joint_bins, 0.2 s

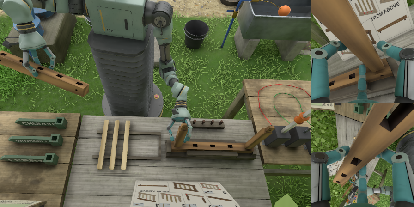R joints 120 56 -88 124 127 -98 -71, 462 -209 1170, 46 20 -87, -89 19 -42, 44, tips 0 -36 147, 23 14 145, -22 14 145. L joints 3 7 25 118 38 -57 92, 541 408 901, 96 16 -24, 17 -99 1, 67, tips 0 42 147, 35 -21 147, -36 -21 147. Torso joints 366. Base. Camera 930 322 1849, -51 -7 -86, -18 98 3

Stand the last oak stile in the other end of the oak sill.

128 128 128 128 128 128 128 52 128 128 128 128 128 128 128 128 128 124 127 129 134 130 126 130 122 128 128 128 129 128 128 128 128 128 128 128 128 128
